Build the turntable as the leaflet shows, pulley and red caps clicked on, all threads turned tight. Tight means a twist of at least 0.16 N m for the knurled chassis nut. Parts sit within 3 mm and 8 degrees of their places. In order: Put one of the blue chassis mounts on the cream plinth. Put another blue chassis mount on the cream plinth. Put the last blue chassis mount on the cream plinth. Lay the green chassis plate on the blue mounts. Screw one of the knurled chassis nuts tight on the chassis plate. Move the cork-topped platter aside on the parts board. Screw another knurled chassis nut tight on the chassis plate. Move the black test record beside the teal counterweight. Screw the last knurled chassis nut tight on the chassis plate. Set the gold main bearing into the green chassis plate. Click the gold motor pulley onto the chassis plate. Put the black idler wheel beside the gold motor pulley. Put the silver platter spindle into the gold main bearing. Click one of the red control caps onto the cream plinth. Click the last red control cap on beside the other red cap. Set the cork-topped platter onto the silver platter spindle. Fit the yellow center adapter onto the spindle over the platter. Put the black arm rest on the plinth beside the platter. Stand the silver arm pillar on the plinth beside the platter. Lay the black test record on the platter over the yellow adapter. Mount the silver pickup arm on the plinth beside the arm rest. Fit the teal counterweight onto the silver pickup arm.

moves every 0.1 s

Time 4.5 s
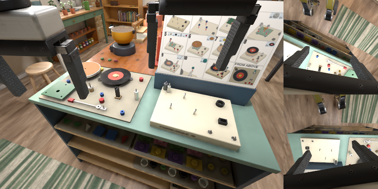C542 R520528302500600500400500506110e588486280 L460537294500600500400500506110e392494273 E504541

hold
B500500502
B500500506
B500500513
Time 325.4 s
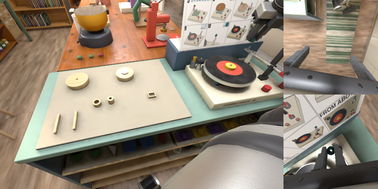C548 R614558382506594534599500484019e614529294 L393545237500600500504500400110e385521172 E468548

R508503503
hold
hold
hold
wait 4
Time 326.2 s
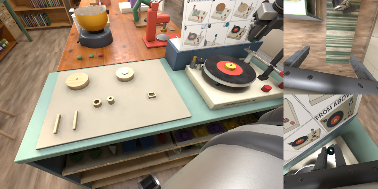C548 R616559383507594535599499483019e614529295 L393545237500600500504500400110e385521172 E468548

R501506500
R503512501
R503514501
R501512500
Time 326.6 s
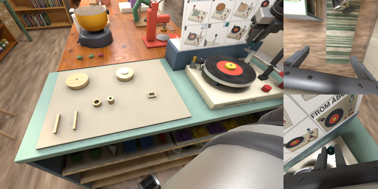C548 R616563383507594535599499483019e614529294 L393545237499600500504500400110e385521172 E468548

R500507500
hold
hold
hold
R500503500
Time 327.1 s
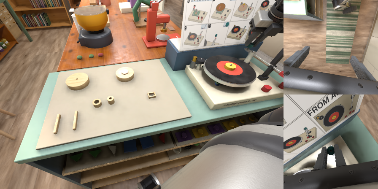C548 R616565383507594535599499483019e614529293 L393545237500600500504500400110e385521172 E468548

R500506500
R500507499
R500507500500500500510
R500504500500500500509
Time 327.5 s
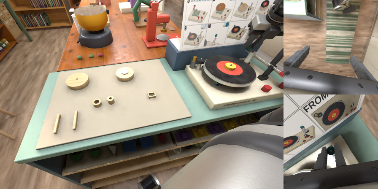C548 R616568383507594535599499483030e615529293 L393545237500600500504500400110e385521172 E468548

hold
hold
hold
hold
R500492500e498503502
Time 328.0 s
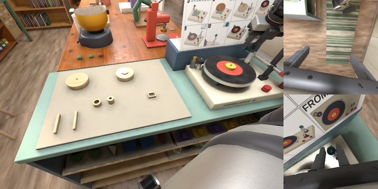C548 R616568383507594535599499483028e615529293 L393545237500600500504500400110e385521172 E468548

R498482497500500500540
R488475483500500500540
R478472468500500500524
R474470462
